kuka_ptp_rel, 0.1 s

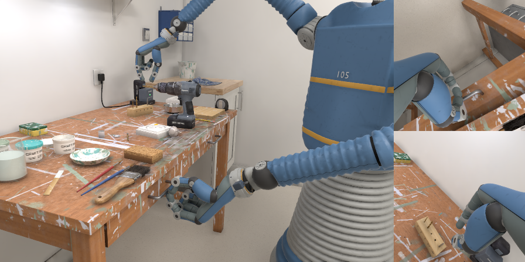R joints 147 32 -24 91 -5 -5 -12, 693 -748 304, 5 -4 -100, 90 -43 6, 7, tips 26 51 198, 29 99 200, 10 70 120, -18 65 106. L joints 58 29 86 75 1 7 67, 838 3 27, 69 -71 14, -10 10 99, 0, tips 30 -64 175, 34 -85 178, 11 -72 105, -19 -68 93. Torso joints 216. Camera 1142 853 480, -41 -87 -27, -91 41 3

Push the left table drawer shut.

R: GRIP(7.6)
L: SET_thumb({thumb_x 0.0, thumb_y 1.1, thumb_z 0.9})
L: SET_index({index_x 0.0, index_y -1.0, index_z 0.0})
